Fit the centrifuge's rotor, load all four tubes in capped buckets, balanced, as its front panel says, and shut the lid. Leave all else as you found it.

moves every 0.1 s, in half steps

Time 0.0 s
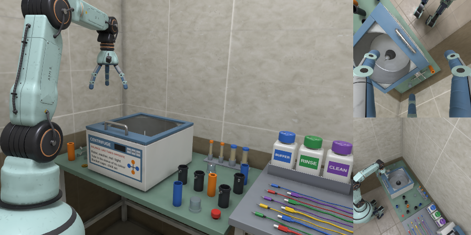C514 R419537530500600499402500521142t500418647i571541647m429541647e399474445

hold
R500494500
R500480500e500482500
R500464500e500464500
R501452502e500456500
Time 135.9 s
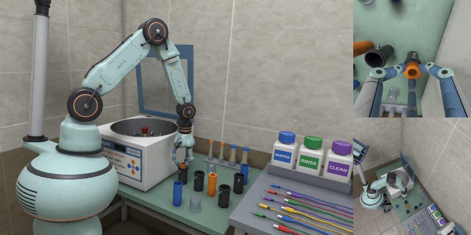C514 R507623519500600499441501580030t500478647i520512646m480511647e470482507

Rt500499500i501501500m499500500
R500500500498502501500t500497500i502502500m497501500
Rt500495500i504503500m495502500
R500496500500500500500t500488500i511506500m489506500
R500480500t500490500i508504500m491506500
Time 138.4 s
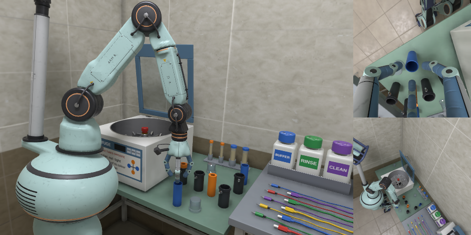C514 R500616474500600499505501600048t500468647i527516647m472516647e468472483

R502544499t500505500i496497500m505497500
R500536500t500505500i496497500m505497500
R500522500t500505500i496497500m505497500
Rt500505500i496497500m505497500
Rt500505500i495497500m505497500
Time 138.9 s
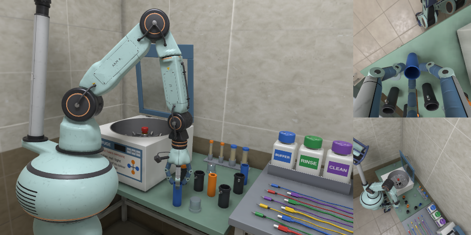C514 R500624474500600500505500600034t500475647i522512647m479512647e474478483

Rt500505500i498499500m501499499
Rt500504498i495497498m506497497
R500498500t500507496i490494495m512493494
R502478504t500510495i485491492m516491492
R506454508502500499500i486492493
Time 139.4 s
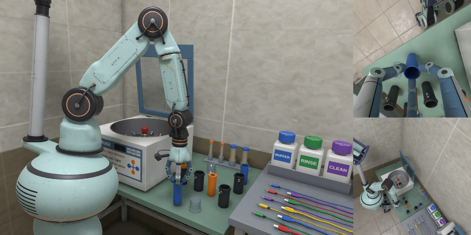C514 R500620475500600500505500600030t500477646i520511646m481511646e473476483

R521430525
R538416546
R553414565501498502500m514492494
R563428576
R572452585500498500500
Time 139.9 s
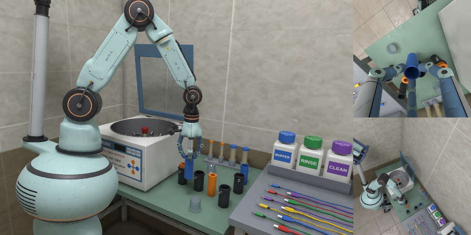C514 R513600490500600500504500600030t500477646i520511646m481511647e460468488

R572478585
R557498568
R537506545
R517506523
R506504508
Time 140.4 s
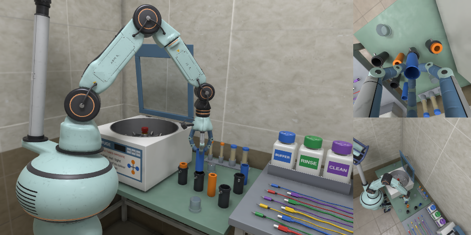C514 R524599504500600500504500600030t500477646i520511646m481511647e465473494

hold
hold
hold
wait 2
R502504504
R504512509498500501500
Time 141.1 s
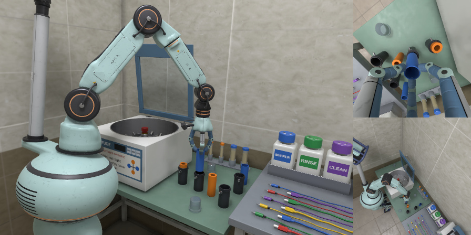C514 R524600504500600500504500600030t500477646i520511646m481511647e465473494

R503522507
R501534502498500501500
R500554500
R500572500
R500576500
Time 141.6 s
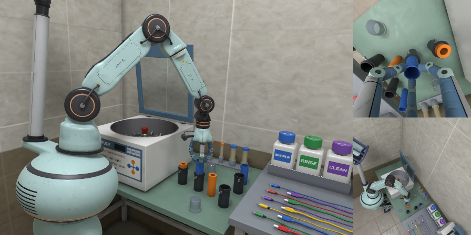C514 R524612505499600499504501600030t500477646i520511646m481511647e472480497

R500568500
R500544500
R500524500
hold
R500502500
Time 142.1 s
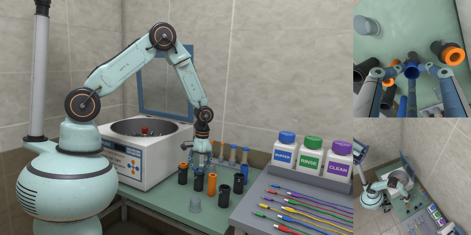C514 R524623505499600499504501600030t500477646i520511646m481511647e478486499

hold
hold
R500500500500498500500t500508497i490494495m511494495
Rt500503499i497498499m504498499
R500498500t500499500i501501500m499501500
R500494500500502500500t500497500i503502500m497502500
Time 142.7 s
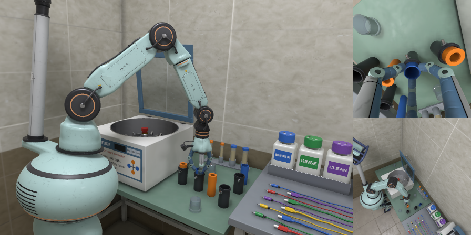C514 R524623505499600499503501600033t500476647i522512647m479512647e478486499

R500478500t500495500i504502500m496502500
R502460499500504500500t500488500i510506500m489506500
R506452495500526500500t500491500i508505500m491505500
R510456489500552500500i505503500
R516468483502564499500m498501500
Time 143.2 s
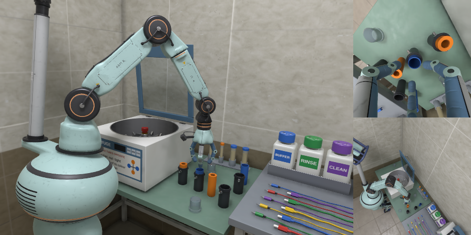C514 R526612503500600499529501596054t500465646i530517647m470517647e474481497

R520480482502566499500
R521486479500568500500
R523492478500566500500
R526498476502566499500
R527504474502562499500
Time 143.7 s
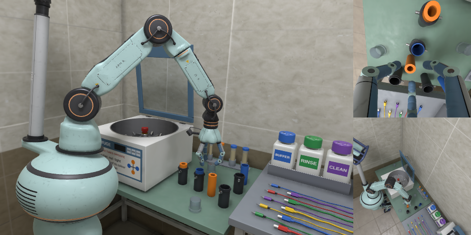C514 R532610498500600500577500564054t500465646i530517647m469517647e475481493

R527512474500544500500
R526516475500524500500
R515512486500510500500
R505504496
hold
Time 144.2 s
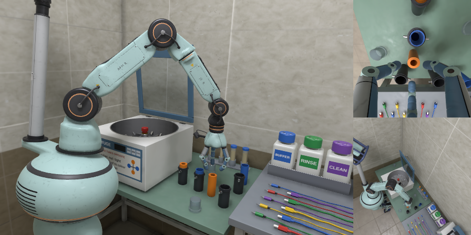C514 R537613493499600500589501545054t500465646i530517647m469517647e479484490

hold
hold
R501516502t500505500i496498500m505497500
R501532506
R501542506501500497500i496498500m505497499
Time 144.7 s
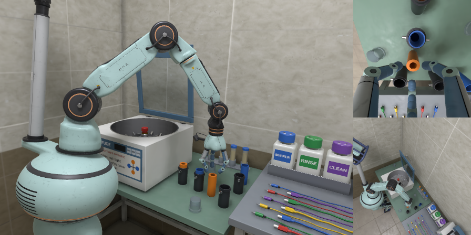C514 R537617494500600500589500545046t500469646i527516647m473515647e481486491

R502544504t500505500i496498500m505497499
R501536502t500505500i496498500m505497500
R501520502i496498500
R498508501t500505500i496498500m504498500
Rt500504500i496498500m505498500
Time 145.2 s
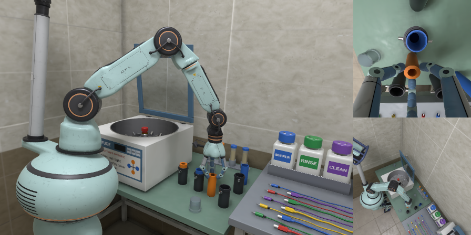C514 R537624495501600500589499545034t500476646i522513647m479512647e484491492

R500500500t500504500i496497500m505497500
Rt500501500i499499500m501499500
R500498500t500505498i494496497m506496497
R500482500t500509496i489494494m511493494
R501460497t500511495i486492493m514492492
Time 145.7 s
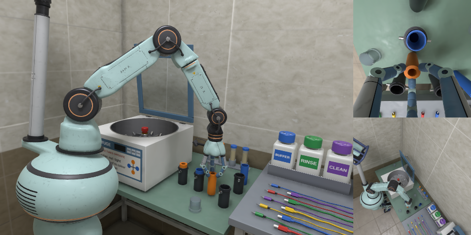C514 R537621495501600500589499545030t500477646i521512646m480511647e484490492

R505434491
R510414484500498500500
R517410470m513492494
R522424454
R531448434
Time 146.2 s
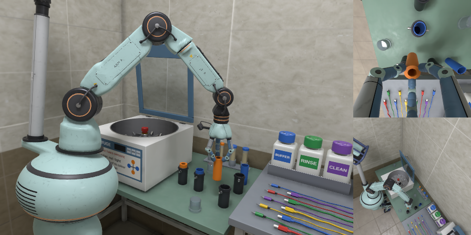C514 R542600486501600501589499546030t500477646i520512646m481511646e475480487

R534474422
R527498436
R516510459
R507508481
R504502494
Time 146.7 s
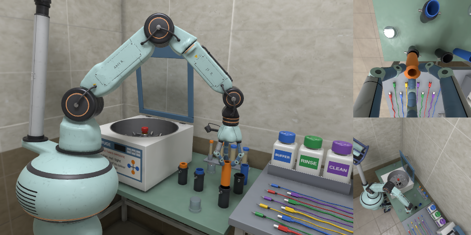C514 R547599474501600501589499546030t500477646i520512646m481511646e479481480

hold
R500502500
hold
hold
hold
R500504504498498501500
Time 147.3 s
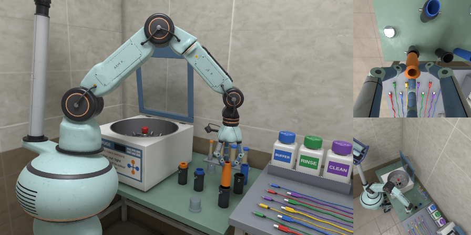C514 R547600474501600501589499546030t500477646i520512646m481511646e479482480

R500510509
R501520506499500503500
R500530500
R501552497
R500572500
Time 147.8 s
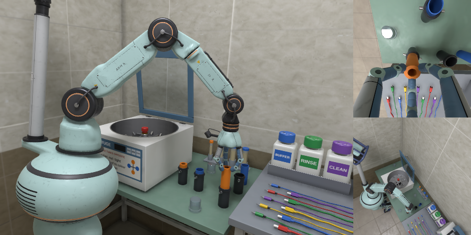C514 R547607475499600500588501547030t500477646i520512646m481511646e483486481

R500578500
R500570500
R500548500
R500522500
R500506500
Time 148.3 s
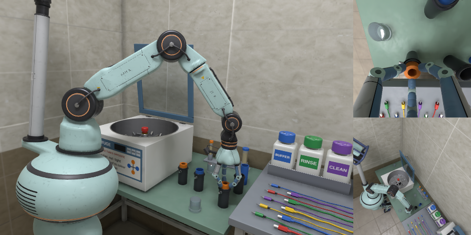C514 R547623475499600500588501547030t500477646i520512646m481511646e489495481

hold
hold
R500500500t500505498i493497497m507496497
R500500500500498500500t500500501i499500500m501500500
Rt500498500i502501500m498501500
R500494500500502500500t500496500i504502500m497502500
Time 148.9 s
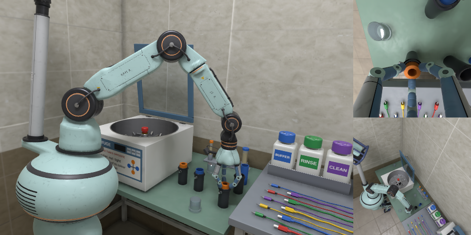C514 R547623475499600500588501547033t500475647i522513646m479512647e489495481

R501476502t500490499i509505500m490506500
R505456506t500490500i509505500m490506500
R521446530i506503500m493504500
R540446556
R557462582500500500500
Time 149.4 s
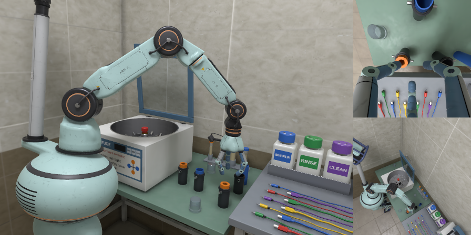C514 R551612481499600500589501546053t500465647i530517646m470517647e486491484

R572480601
R576496608502502499500
R576504608
R573510602
R567512594501500497500
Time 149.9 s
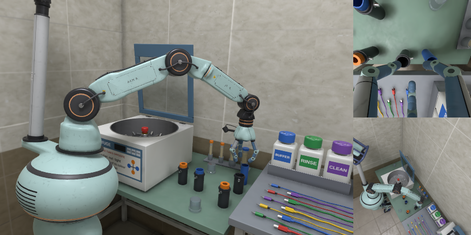C514 R573610512499600499589501546054t500465647i530517646m470517647e494509496

R551514569
R534514544
R517508521
R506502508
hold
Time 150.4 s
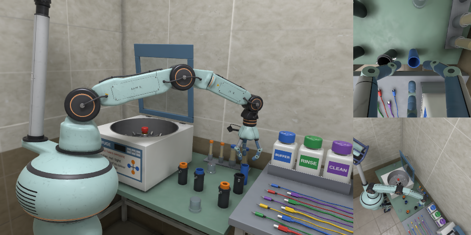C514 R579612521500600500589500546054t500465647i530517646m470517647e498523500

hold
hold
R502516504t500505500i496498500m504498500
R502532508
R502544508t500505500m504498500
R503546505t500505500i496498500m504498500
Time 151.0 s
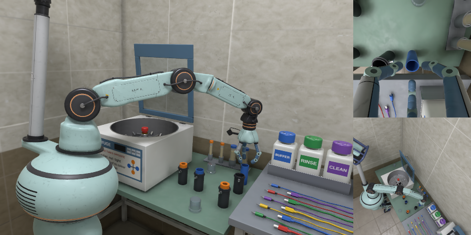C514 R579618522500600500589500546045t500470647i527515646m473515647e499527501

R501538502t500505500i496498500m504498500
R500522500t500505500m504498500
Rt500505500i496498500m504497500
R500502500t500505500i496498500m504497500
Rt500505500m504497500
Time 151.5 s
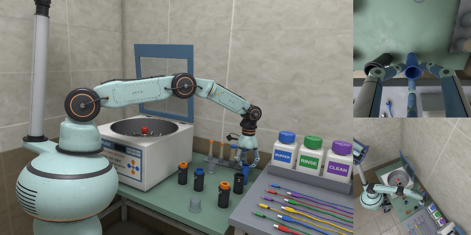C514 R579624523501600500589500546033t500477647i522513647m478513647e500531501

Rt500501500i499500500m502499500
R500498500t500505498i494497498m507496497
R500482500t500509496i489493495m512493494
R499460498t500511495i486492494m514491493
R494432492
R490412483i487493494m513492494
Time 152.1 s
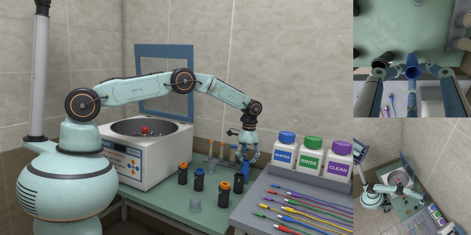C514 R579615522501600500589499546030t500478646i521512646m480512646e499524500

R481410465501500502500
R472420447
R463448431
R459476424
R466498439
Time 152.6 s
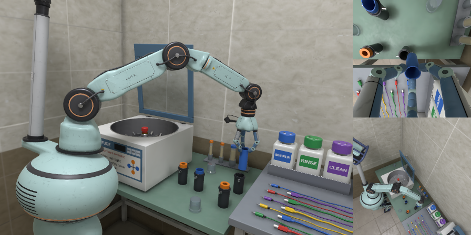C514 R571598506500600501589499546030t500478646i521512646m480512646e491501493

R479508461
R489508481
R497504495
hold
R500500500
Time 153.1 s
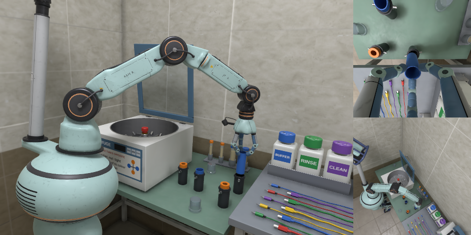C514 R568600501500600500589500546030t500478646i521512646m480512646e490498491

hold
R500500500
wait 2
R499506503501500497500
R499512507
R498520505502500499500
R499532503
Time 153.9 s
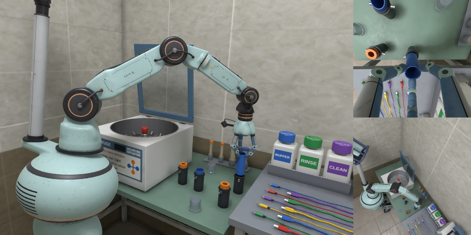C514 R568602502501600501589498546030t500478646i521512646m480512646e490499491

R500554500
R502574499
R500576500
R500568500
R500546500
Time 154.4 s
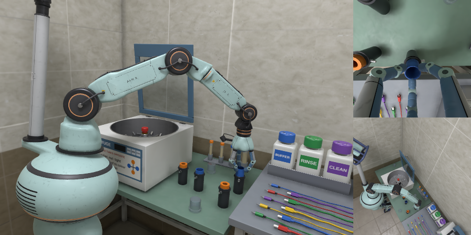C514 R568620502501600501589499546030t500478646i521512646m480512646e495509492

R500522500
R500508500
hold
hold
Rm512491494
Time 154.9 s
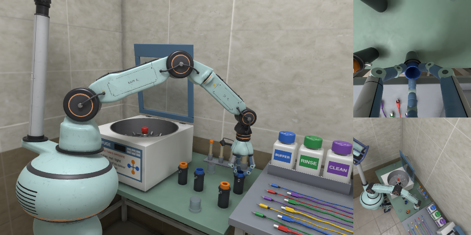C514 R568623502501600502589498546030t500478646i521512646m480512646e496510492

Rt500507497i490495496m509493496
R500500500500498500500t500503499i497498499m503498499
Rt500499500i501500500m499501500
Rt500497500i503502500m498502500
R500496500t500495500i504502500m496503500
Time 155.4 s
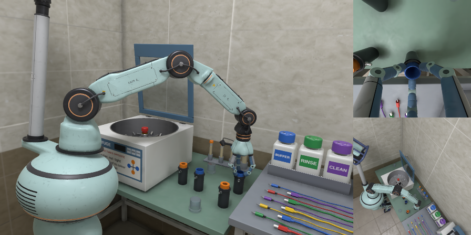C514 R568623502501600502589498546035t500476647i523513646m478513647e496510492

R498478501500502500500t500491500i507504500m493504500
R494458501t500493500i504503500m495503500
R477436507500498500500
R457418516500494500500m499500500
R439412525500490500500
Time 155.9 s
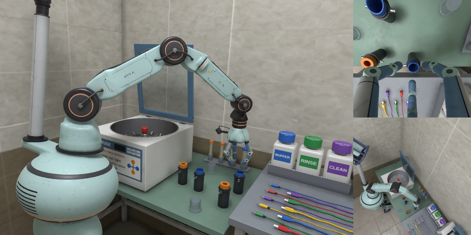C514 R561607504502600502587498549048t500468647i527516646m472516647e490499493

R426410531498488501500
R420414532499486503500
R414416534499484503500
R413420535497482504500
R413424535497484504500
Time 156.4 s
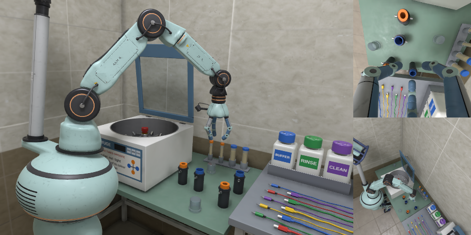C514 R539584513501600500579499561048t500468647i527516646m472516647e468476496

R414428534499488503500
R420434532
R437452526499496503500
R456470519
R477488509
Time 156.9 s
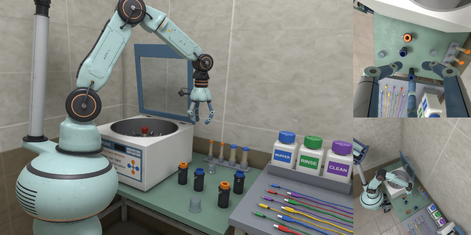C514 R522571520501600500576500565048t500468647i528516646m472516647e450464495

hold
R500500500
hold
hold
B500497500
B500491500
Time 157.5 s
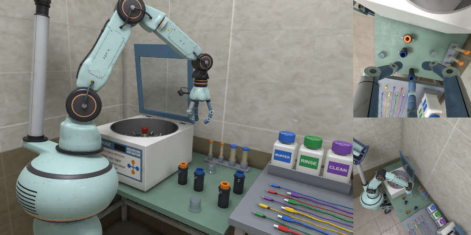C514 R521571520500600500576500565048t500468647i528516646m472516647e450464495

B500485500
B500479500
B500474500
B500471500
B500468500
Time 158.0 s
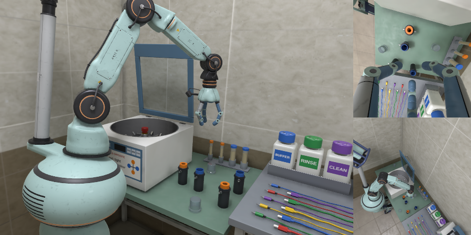C514 R531571513500600500576500565048t500468647i528516646m472516647e460464488

B500466500
B501466500
B501466499
B500467499
B500469500
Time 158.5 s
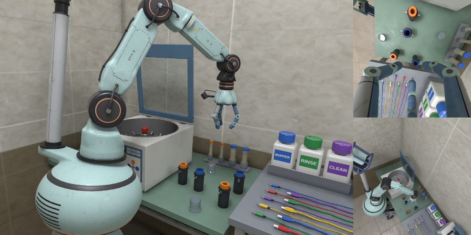C514 R547571503500600500577500564048t500468647i528516646m472516647e476464478

B500474500
B500478500
B500484500
B500489500
hold
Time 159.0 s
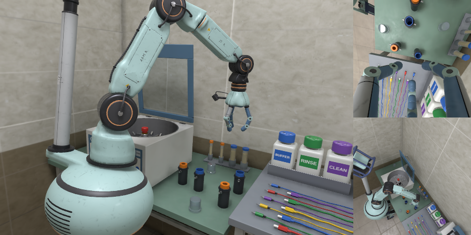C514 R557571497500600500577500564048t500468647i527516646m472516647e485464472

hold
hold
hold
hold
R505482506t500498500i502501500m498501500
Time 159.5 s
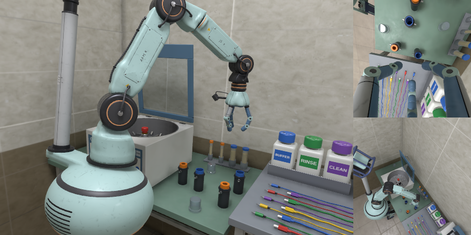C514 R557571497500600500577500564048t500468647i528516646m472516647e485464472

R510464522
R526466550t500498500
R542482573502498499500
R553512592502494499500
R555542596501494497500
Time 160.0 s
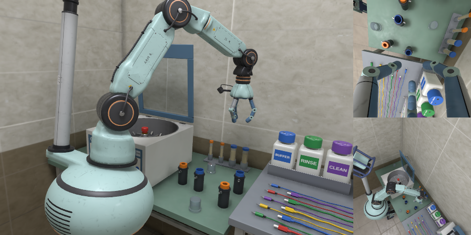C514 R565566512500600500575500566052t500466647i529517646m470517647e491469478

R551562593503494496500
R550572591503492496500
R548576588503492496500
R546578587505492496500
R546580587505492496500
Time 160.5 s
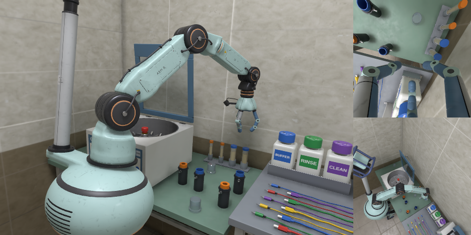C514 R578584537502600501571498571052t500466647i529517646m470517647e508489493

R546580587503494496500
R545576585503496496500
R542568579
R533554560
R522538536
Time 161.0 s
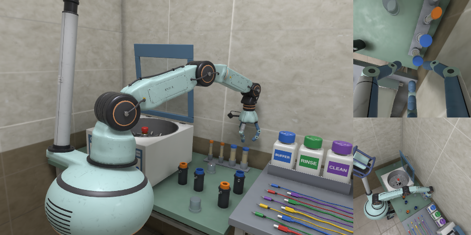C514 R588603558503600502568496573052t500466647i529517646m470517647e518521505

R510520517
hold
hold
hold
hold
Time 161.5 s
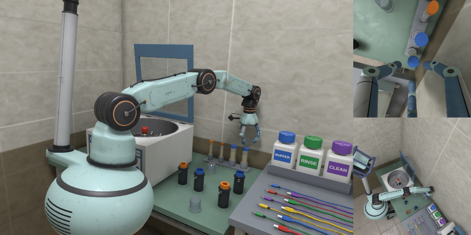C514 R590606560504600503568495573052t500466647i529517646m470517647e519526506

R500516504t500505500i496497500m504498500
R500532509
R502546508t500505500m504497500
R502546504t500505500i496498500m504497500
R501536502t500505500i496498500m504497500
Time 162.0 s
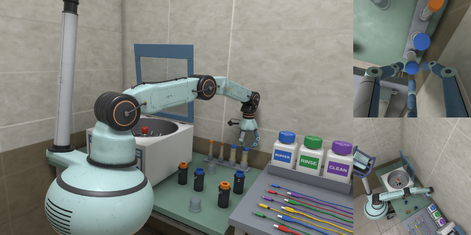C514 R590613561504600503568495573043t500471647i526515646m474515647e520533507

R499520503t500505500i496498500m505498500
R500510500t500505500i496498500m505498500
Rt500505500i496498500m505498500
R500500500500498500500t500505500i496498500m504497500
Rt500502499i498499499m502498499
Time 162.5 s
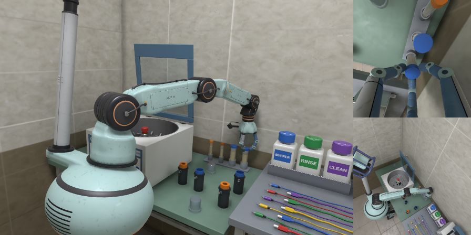C514 R590617562504600503568495573031t500478647i521512647m480512647e520535508

Rt500505497i493496497m508495496
R500498500t500510495i488493494m513492493
R500482500t500511495i487492494m514492493
R499460498i487492494
R497440495
